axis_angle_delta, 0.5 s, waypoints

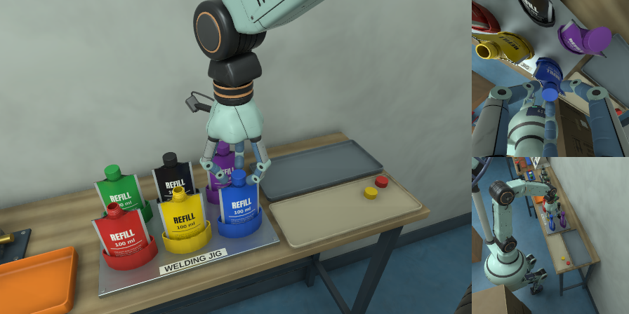R 370 19 164, 0 0 -100, -25 -97 0, 38, tips 0 -27 146, 23 14 146, -23 13 146. Camera 33 278 523, 63 -48 -61, -63 -78 -4

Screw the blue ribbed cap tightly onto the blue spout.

position: 0.0 0.0 -0.1; rotation: 0.00 0.00 -1.00 3.3; gripper: 2.5; thumb: 0.0 0.7 0.0; index: -0.6 -0.4 0.0; middle: 0.6 -0.3 0.0
